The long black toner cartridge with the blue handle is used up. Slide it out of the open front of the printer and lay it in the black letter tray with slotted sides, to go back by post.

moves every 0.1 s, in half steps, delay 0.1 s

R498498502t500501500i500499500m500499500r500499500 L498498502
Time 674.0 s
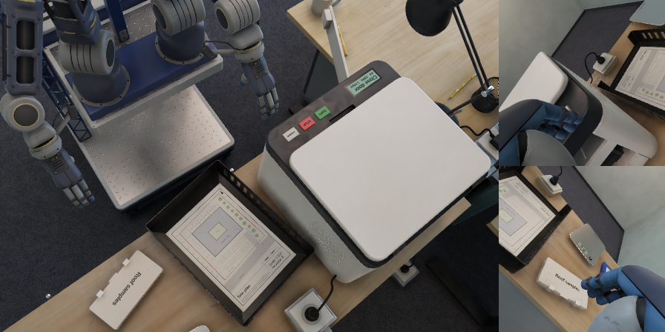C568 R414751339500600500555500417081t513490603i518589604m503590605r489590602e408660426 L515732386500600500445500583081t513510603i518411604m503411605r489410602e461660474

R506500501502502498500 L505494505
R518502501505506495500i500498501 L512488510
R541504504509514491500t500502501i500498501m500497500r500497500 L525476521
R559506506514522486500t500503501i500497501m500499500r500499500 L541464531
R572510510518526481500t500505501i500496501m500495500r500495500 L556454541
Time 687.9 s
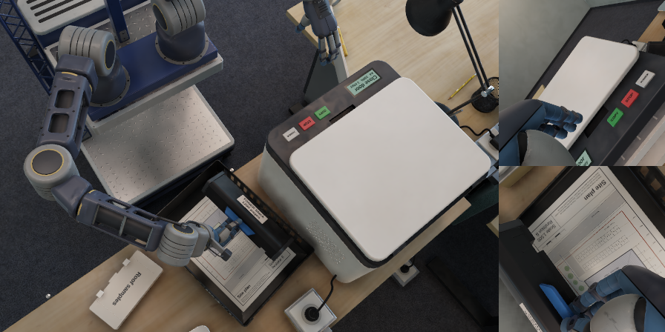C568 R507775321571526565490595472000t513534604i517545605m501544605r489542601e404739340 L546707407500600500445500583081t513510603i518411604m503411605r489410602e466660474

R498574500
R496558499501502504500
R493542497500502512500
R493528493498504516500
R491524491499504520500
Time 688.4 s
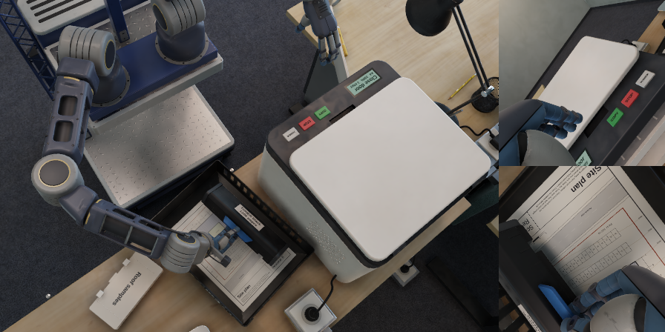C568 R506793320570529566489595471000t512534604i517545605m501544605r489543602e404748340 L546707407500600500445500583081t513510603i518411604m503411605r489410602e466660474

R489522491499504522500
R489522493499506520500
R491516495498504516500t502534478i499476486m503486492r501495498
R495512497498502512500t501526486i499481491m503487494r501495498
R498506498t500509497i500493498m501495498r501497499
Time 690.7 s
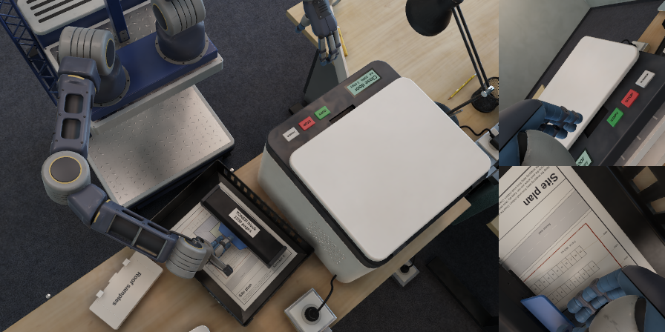C568 R501800315565544562468590470014t513526605i518552605m504553605r490553602e410744340 L546707407500600500445500583081t513510603i518411604m503411605r489410602e466660474

R491444491t500494500i500506500m500506500r500506500
R493420495t500492500i500508500m500508500r500508500
R493402497t500495500i500505500m500505500r500505500
R493394497t500486500i500514500m500514500r500514500
R493396497t500495500i500505500m500504500r500505500
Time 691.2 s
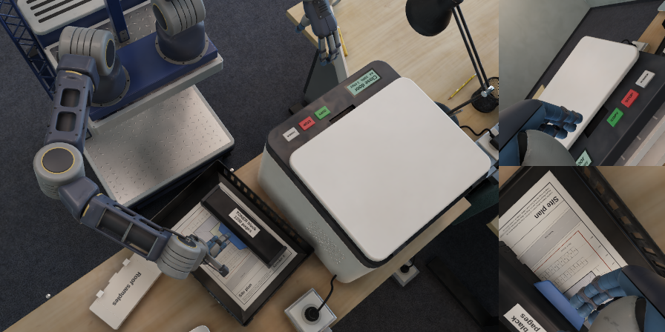C568 R499782313565544562468590470027t513520605i518559605m504559605r490560602e408736341 L546707407500600500445500583081t513510603i518411604m503411605r489410602e466660474

R493412497t500485500i500515500m500514500r500514500
R496432499t500478499i500521500m500521500r500521500
R498462500t500477498m500523500r500523500
R498486500t500484498
Ri500505498
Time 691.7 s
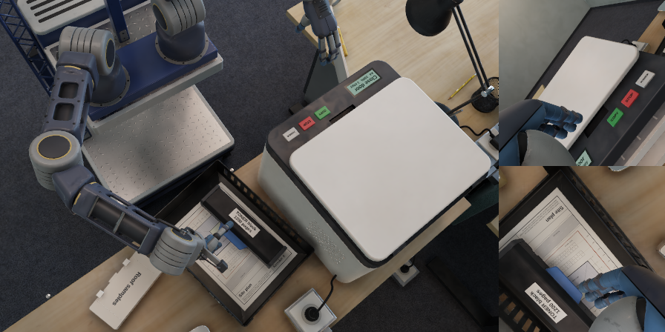C568 R498765312565544562468590470080t512494604i518586605m504586606r489587603e410726343 L546707407500600500445500583081t513510603i518411604m503411605r489410602e466660474

hold
hold
hold
hold
hold
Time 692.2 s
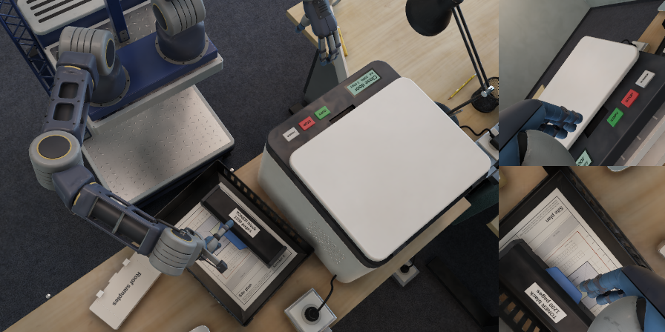C568 R497765312565544562468590470081t512489603i518586605m504589605r489590602e410726343 L546707407500600500445500583081t513510603i518411604m503411605r489410602e466660474

hold
hold
hold
hold
hold
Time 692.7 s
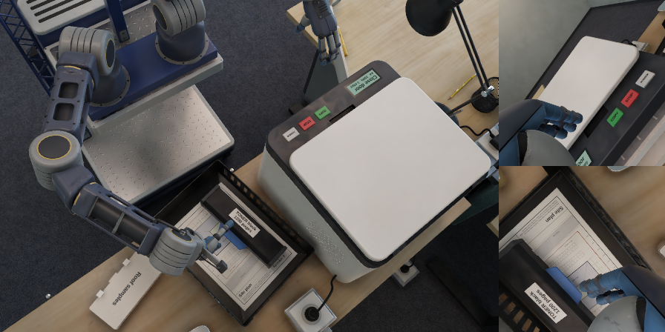C568 R497765312565544562468590470081t512489603i518586605m504589605r489590602e410726343 L546707407500600500445500583081t513510603i518411604m503411605r489410602e466660474

done
